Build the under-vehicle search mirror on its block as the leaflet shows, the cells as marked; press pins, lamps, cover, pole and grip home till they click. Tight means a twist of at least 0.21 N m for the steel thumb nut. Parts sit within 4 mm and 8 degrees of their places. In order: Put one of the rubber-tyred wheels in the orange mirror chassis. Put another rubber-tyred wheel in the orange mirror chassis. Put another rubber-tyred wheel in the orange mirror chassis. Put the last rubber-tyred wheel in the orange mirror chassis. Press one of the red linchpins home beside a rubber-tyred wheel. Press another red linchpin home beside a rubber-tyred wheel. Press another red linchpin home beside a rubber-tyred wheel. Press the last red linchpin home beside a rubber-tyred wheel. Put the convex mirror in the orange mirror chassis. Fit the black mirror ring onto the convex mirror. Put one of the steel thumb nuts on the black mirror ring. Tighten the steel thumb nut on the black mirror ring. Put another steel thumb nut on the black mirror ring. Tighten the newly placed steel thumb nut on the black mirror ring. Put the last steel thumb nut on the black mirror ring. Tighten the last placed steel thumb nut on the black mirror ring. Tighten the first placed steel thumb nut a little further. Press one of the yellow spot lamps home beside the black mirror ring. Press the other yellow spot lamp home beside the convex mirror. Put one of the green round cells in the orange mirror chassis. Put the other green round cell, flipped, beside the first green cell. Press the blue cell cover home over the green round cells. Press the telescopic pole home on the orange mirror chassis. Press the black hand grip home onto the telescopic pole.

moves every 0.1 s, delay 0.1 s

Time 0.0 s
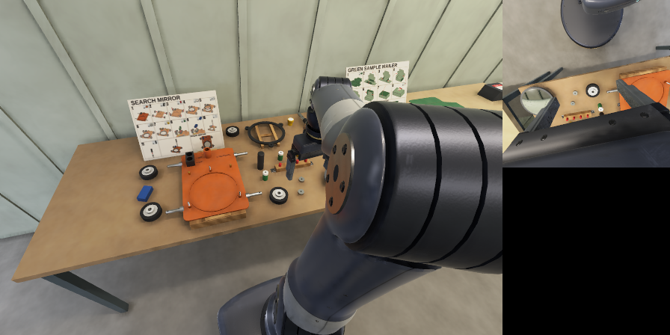C546 R541614349501600499406500466110e527529270 E481546

hold
E510506
E534519
E560535
E573542
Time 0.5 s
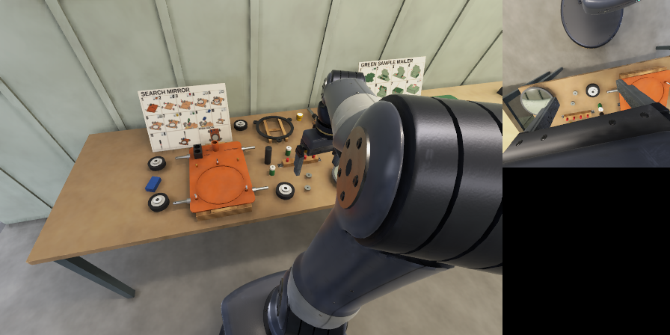C548 R550613347500600499404500473110e530528268 E485548

E563537
hold
hold
hold
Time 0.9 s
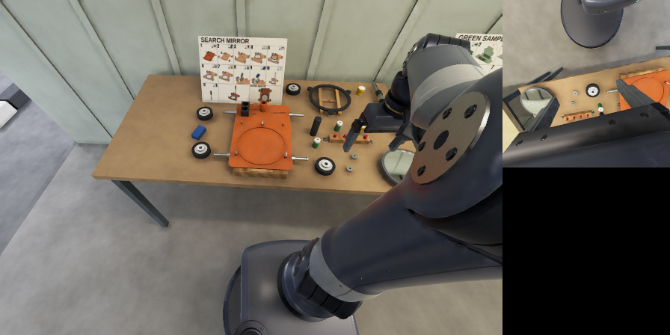C557 R577610333500600499400500498110e539525262 E499557

hold
hold
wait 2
R500507509504492503500
R500516519509484506500
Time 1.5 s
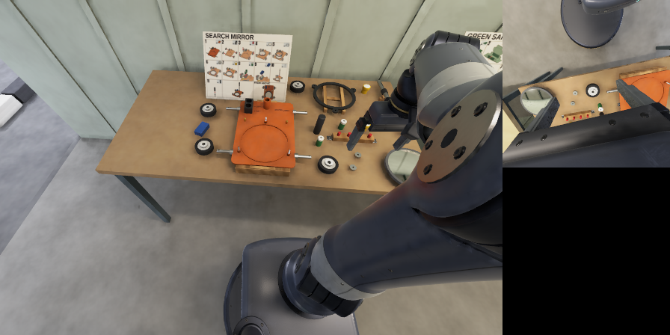C557 R578610332500600500400500497110e540525261 E500557

R501529527512477509500
R500541532514473510500
R500549533515471510500
R499552532516471511497
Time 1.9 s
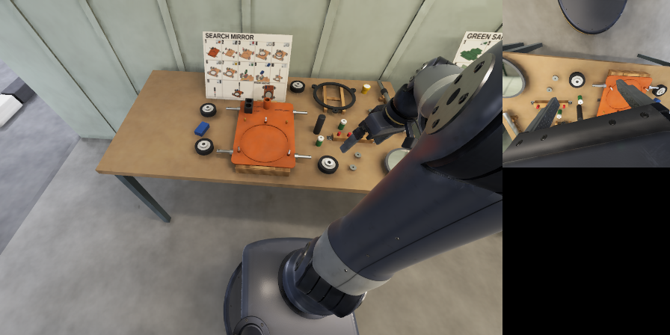C557 R578624345483597515408490462110e546526271 E500557

R499553532516471511500
R499553531516472510500
R499554530515473510500
R500553527514474510500
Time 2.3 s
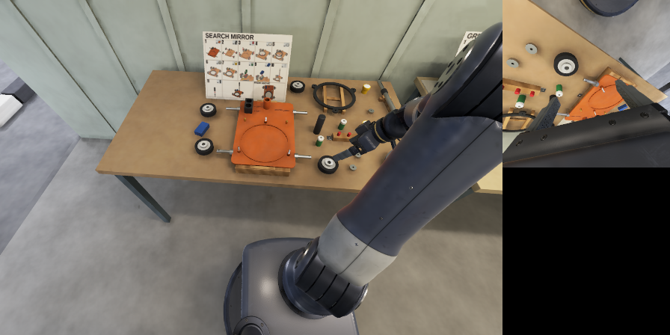C557 R577647358459588523435489425107e563534292 E500557

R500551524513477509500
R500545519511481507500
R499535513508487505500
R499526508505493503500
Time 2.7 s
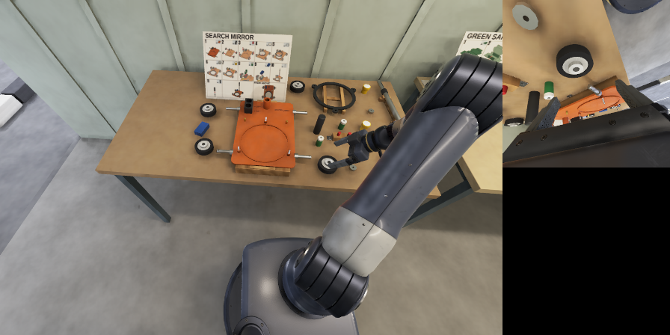C557 R577667367441578521463497407107e579553312 E500557

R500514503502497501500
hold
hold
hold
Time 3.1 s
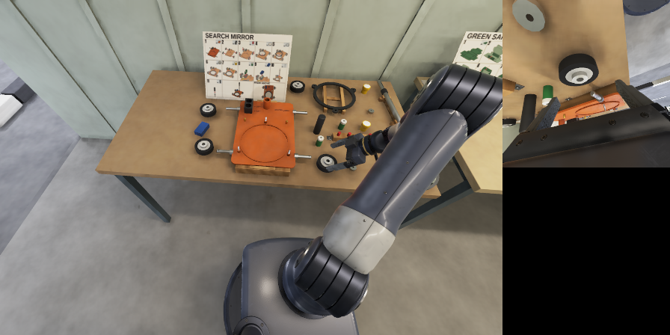C557 R577672369439576520468499405107e583559316 E500557

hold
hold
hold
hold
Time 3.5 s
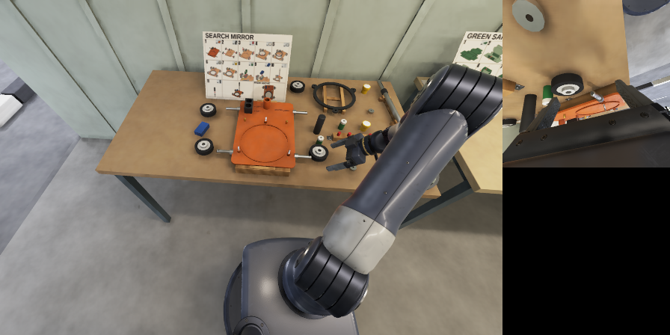C557 R577672369439576520467499405107e583559316 E500557

R505491493500509500500
R512482485500519500500
R519478477500527500500
R523481474500531500500
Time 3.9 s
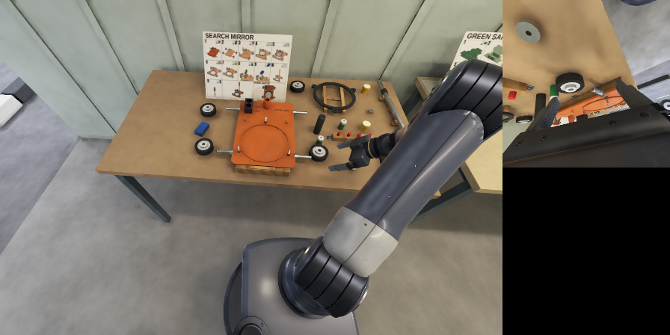C557 R580667364444576532450499413107e582554311 E500557

R525483472500533500500
R526484471500534500500
R526486470500534500500
R526487470499533500500
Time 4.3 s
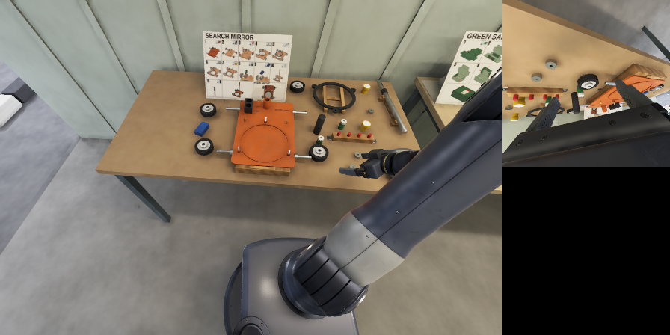C557 R592659352466576555414499449107e580542295 E500557

R526489469499533500500
R526490470500533500500
R524493472500530500500
R521496474500527500500
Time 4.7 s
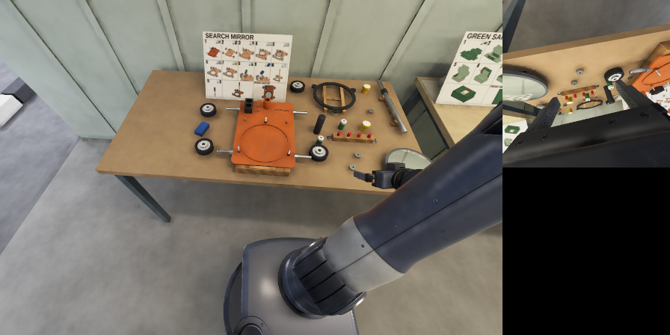C557 R603654339497577564400499496107e573535282 E500557

R516501480499521500500
R512504486499514499500
R506504493500507499500
hold
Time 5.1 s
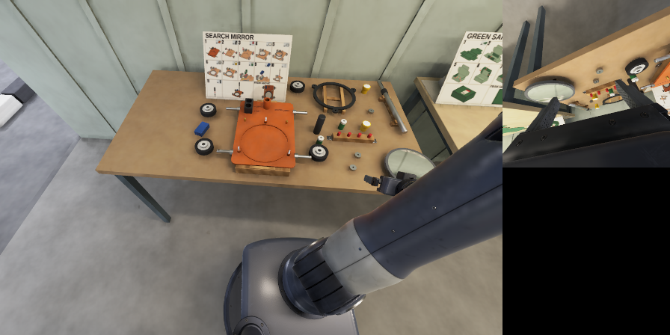C557 R609655331515577562403500524107e570532278 E500557

R500501500
hold
hold
B505504499
B513510498
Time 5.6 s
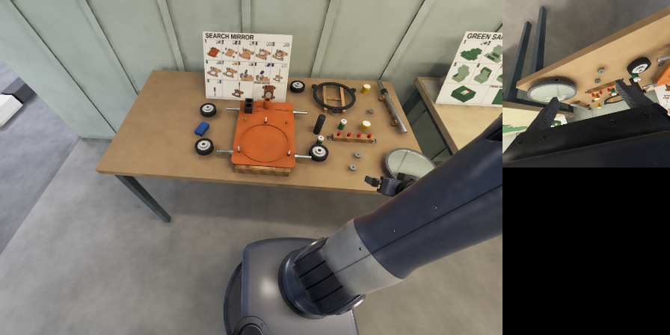C557 R609655331515577562403500524107e570533278 E500557

B522518496
B531524494
B538530493
B543534493
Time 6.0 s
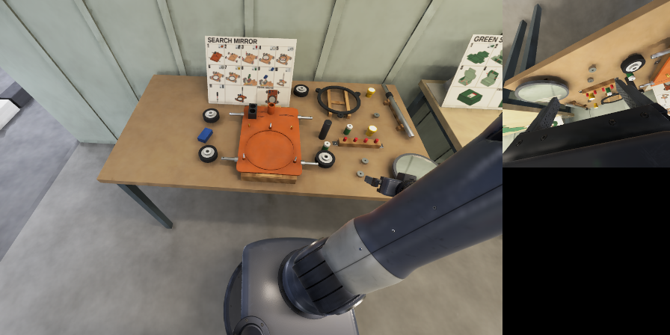C557 R610655331515577562403500524107e572533276 E500557

B548538492
B551540491
B551541490
B550540490
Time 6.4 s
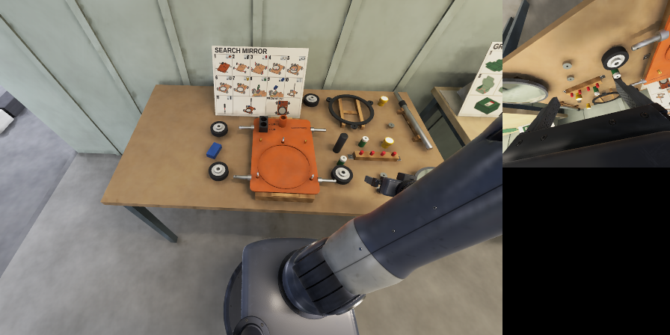C557 R610655331515577562403500524107e573533275 E500557

B547537491
B543534493
B536529494
B529523495
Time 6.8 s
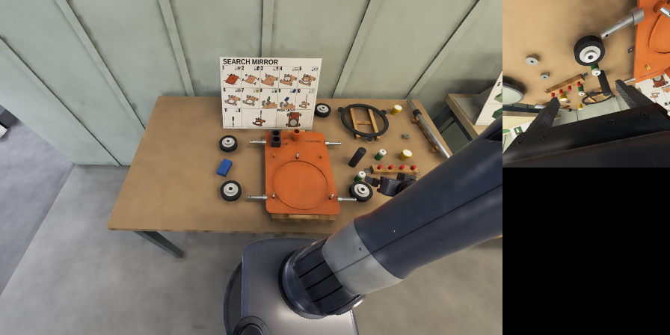C557 R610655331515577562403500524107e572533275 E500557

B520516496
B512509498
hold
hold
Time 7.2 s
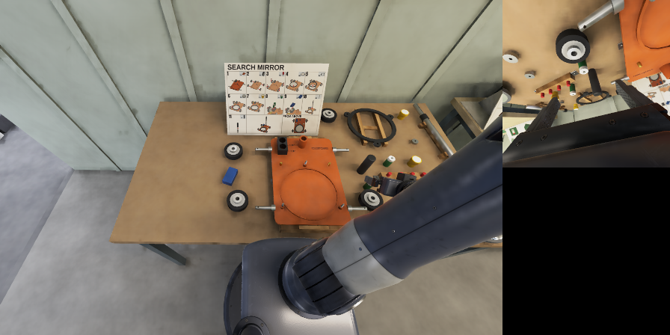C557 R610655331516577562403500524107e571533277 E500557

hold
hold
hold
R500503500
R500505500e500505500
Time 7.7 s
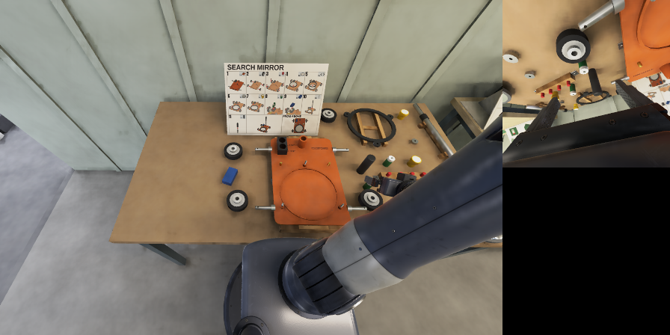C557 R610655331515577562403500524107e571533278 E500557

R500505500e498505499
hold
R500501500
R500502500
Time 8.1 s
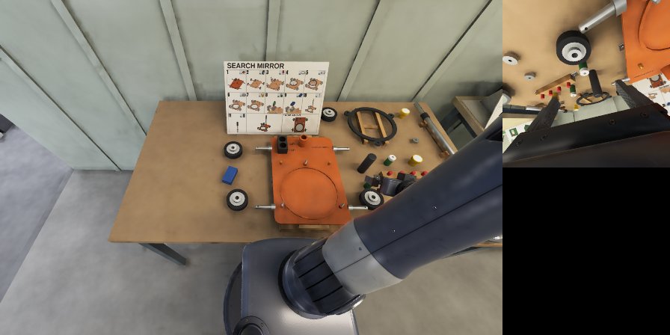C557 R610655331515577562403500524107e570533277 E500557

R500503500
R500504500e499504499
R500504500e498505499
R500504500e498504499
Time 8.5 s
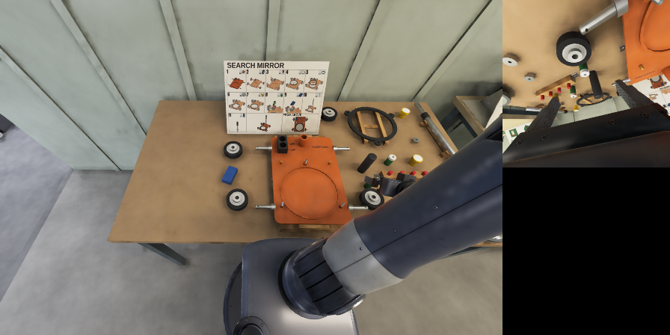C557 R610655331515577562403500524107e571532278 E500557

R500504500e500504500
R499506500e500505500
R499506500e500505500
R500505500e500504500
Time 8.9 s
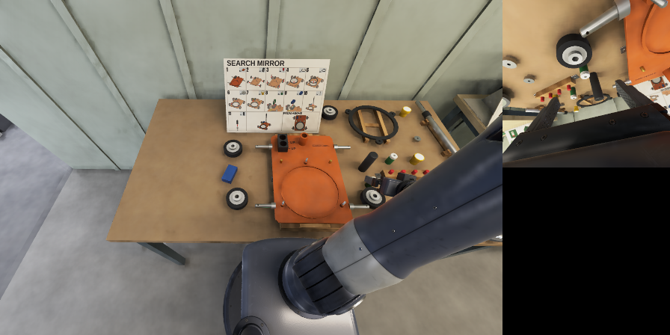C557 R609655331515577562403500524107e571532278 E500557

R500504500e500504500
R500504500e500504500
R500504500e500503500
R500503500e500502500
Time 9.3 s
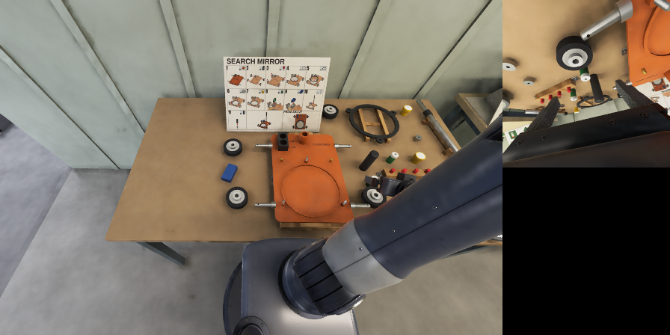C557 R609655331515577562403500524107e571532278 E500557

Re500502500
hold
R500501500
hold
hold
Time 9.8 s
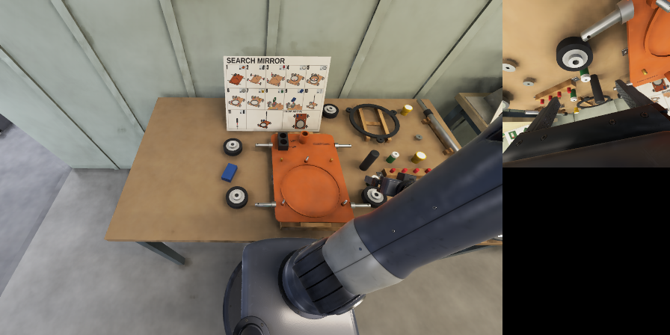C557 R610655331515577562403500524107e571533278 E500557

R500503499
R502514499
R503526498500501500500
R504533498
